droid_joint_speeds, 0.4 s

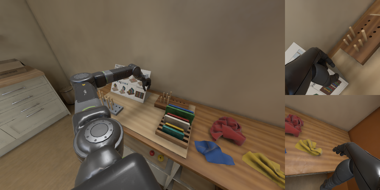R joints 111 49 -92 108 -106 79 -119, 502 -189 313, 0 0 -100, 100 0 0, 96, tips 15 -12 123, 21 106 124, 4 106 125, -13 107 122, -28 104 102. L joints 83 96 -84 85 89 -49 4, 406 639 179, 2 1 -100, -97 -23 -2, 10, tips 15 -29 124, 16 -64 125, 7 -43 74, -10 -40 66, -21 -39 60. Torso joints 324. Base. Head 60 36. Camera 45 78 611, 40 70 -59, 86 -51 -2

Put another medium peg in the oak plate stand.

[0.00, 0.00, 0.00, 0.00, 0.00, 0.00, 0.00, 0.00, 0.000, 0.000, 0.000, 0.000, 0.000, 0.000, 0.000, 0.000, 0.000, 0.000, 0.000, 0.000, 0.000, 0.000, 0.000, 0.19, 0.53, -0.19, 0.04, 0.50, -0.04, -0.79, 0.90, 0.000, 0.000, 0.000, 0.000, 0.000, 0.000, 0.000, 0.000, 0.000, 0.000, 0.000, 0.000, 0.000, 0.000, 0.000, 0.002, 0.000, 0.000, 0.000, 0.00, 0.00]
